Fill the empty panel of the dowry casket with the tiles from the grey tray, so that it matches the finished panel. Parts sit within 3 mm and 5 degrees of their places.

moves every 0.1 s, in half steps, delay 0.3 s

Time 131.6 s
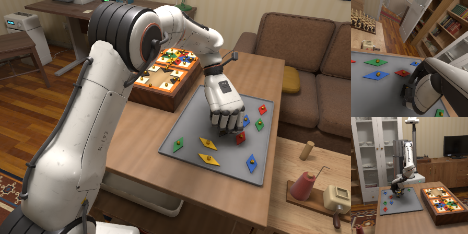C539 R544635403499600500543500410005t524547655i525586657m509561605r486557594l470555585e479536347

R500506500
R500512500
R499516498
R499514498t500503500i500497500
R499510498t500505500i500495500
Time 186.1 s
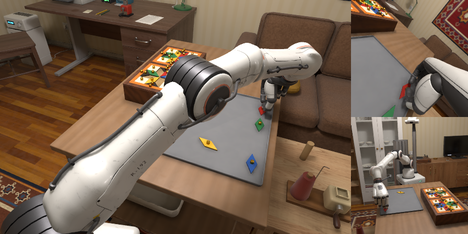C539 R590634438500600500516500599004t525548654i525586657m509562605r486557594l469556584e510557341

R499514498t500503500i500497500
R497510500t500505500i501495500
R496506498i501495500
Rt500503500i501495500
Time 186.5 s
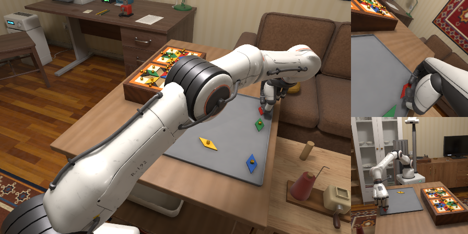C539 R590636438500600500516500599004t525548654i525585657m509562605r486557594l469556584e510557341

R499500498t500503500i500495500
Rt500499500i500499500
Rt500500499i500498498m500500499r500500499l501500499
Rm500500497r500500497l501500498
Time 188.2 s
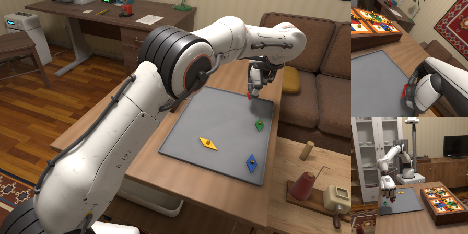C539 R572621441501600500512499599000t524552655i526579657m509562600r486558589l470556580e498542338

R393484519500486503500
R395486518498486501500
R395488518500486500500
R395490518501486502500
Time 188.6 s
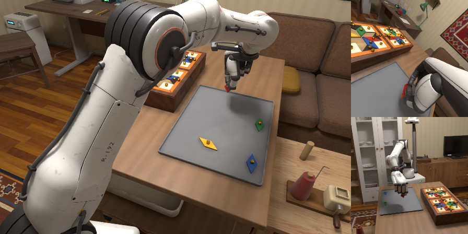C539 R550616445501600500503500600000t524552655i526579657m509562600r486558589l470556580e487533336

R398492518500488503500
R398494518500488503500
R395496518500486503500
R395498518498486501500
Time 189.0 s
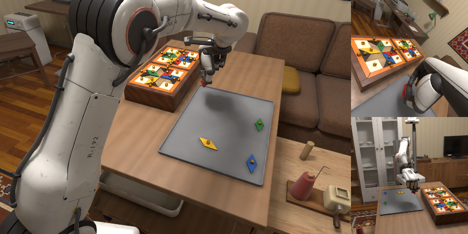C539 R527613448501600500492500600000t524552655i526579657m509562600r486558589l470556580e477526333

R399500520500488500500
R409502516501488502500
R425506510501488502500
R447510508501492502500
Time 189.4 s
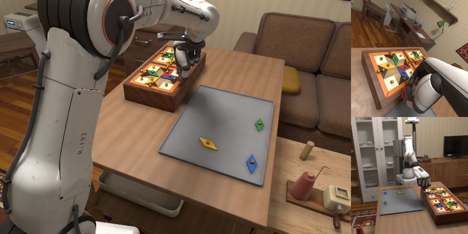C539 R504612452501600499482501598000t524552655i526579657m509562600r486558589l470556580e469523332

R465514505500496503500
R481512503500498503500
R494508500
R500504497
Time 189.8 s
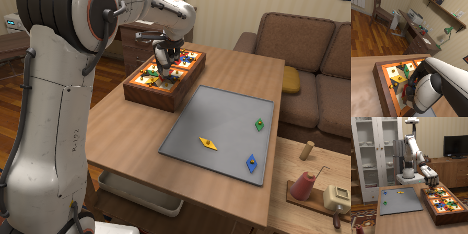C539 R488613455501600500475500597000t524552655i526579657m509562600r486558589l470556580e464522332

hold
hold
hold
hold
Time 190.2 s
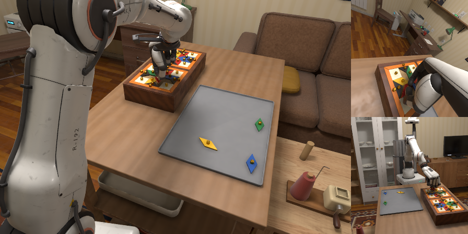C539 R485615456500600500474500597000t524552655i526579657m509562600r486558589l470556580e464523333

hold
R502500499
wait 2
R500502497
hold
R502502499
R503506500492500499500
R501512502484500500500
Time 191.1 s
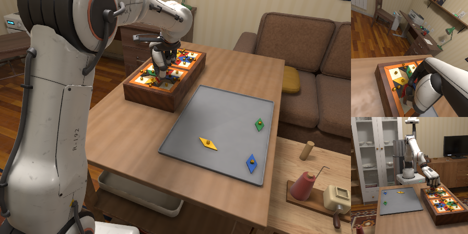C539 R485615456500600500474500597000t524552655i526579657m509562600r486558589l470556580e464523333

R500516503484500500500
R500514500487500500500
R500510500
R498508501
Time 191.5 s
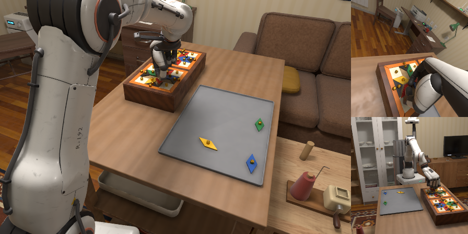C539 R486617456500600492474507596000t524552655i526579657m509562600r486558589l470556580e465524336

R498506501
R498504504
R500502506
R498504504
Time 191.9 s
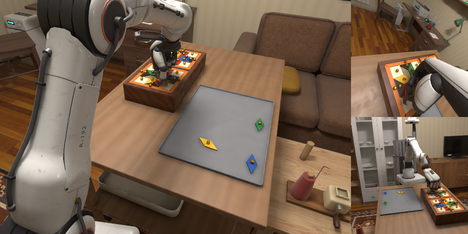C539 R486619456500599488474511596000t524552655i526579657m509562600r486558589l470556580e466527339

R499504498507500499500
R499504496513500500500
R500504494516500500500
R501506492516500500500
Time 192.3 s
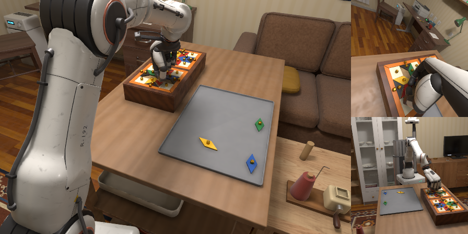C539 R485619457500599489474511596000t524552655i526579657m509562600r486558589l470556580e466527341

R501504492511500501500
R501502492
Rt500501500i500499500
Rt500499500i500501500
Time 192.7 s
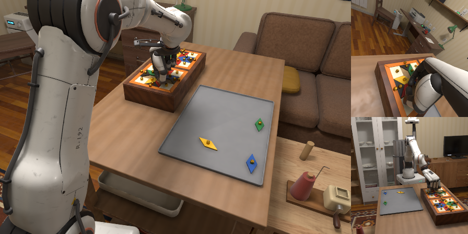C539 R485620457500600499474501596000t524552655i526579657m509562600r486558589l470556580e465524336

Rt500498500i500502500
Rt500497500i500503500
Rt500496500i499505500m500500501r500500501l500500501
Ri499505500m500500503r500500503l500500502
Rt500499500l500500503
Ri500501500m500500503r500500503
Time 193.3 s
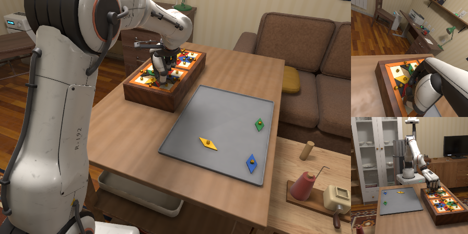C539 R485620456500600500474500596000t524550655i526581657m509562600r486558589l470556580e465524335

Rr500499502l501500502
Rm499500502
hold
Rm500500501
